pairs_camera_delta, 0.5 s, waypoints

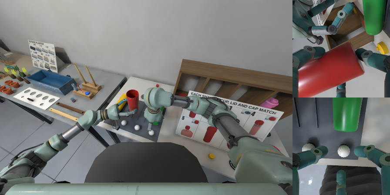R 35 151 584, -1 64 77, 67 57 -47, 52, tips 0 -34 147, 29 17 147, -29 17 147. L -75 62 591, 95 -22 21, -1 67 74, 59, tips 0 35 146, 34 -19 146, -33 -19 146. Base. Head 0 48. Camera 1445, 0 -67 -75

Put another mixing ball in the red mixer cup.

R: position x=+0 y=+10 z=+4 rotation rx=-2.1 ry=+0.5 rz=+0.0 grip=+1 thumb thumb_x=+0 thumb_y=+0 thumb_z=+0 index index_x=+0 index_y=+0 index_z=+0 middle middle_x=+0 middle_y=+0 middle_z=+0 | L: position x=+1 y=-1 z=+0 rotation rx=+0.2 ry=+0.0 rz=-0.6 grip=-15 thumb thumb_x=+0 thumb_y=-20 thumb_z=-7 index index_x=-31 index_y=+14 index_z=-13 middle middle_x=+31 middle_y=+13 middle_z=-13 | base forward=+0 left=+0 turn_left=+0.0 | head pan=+0.1 tilt=+0.0
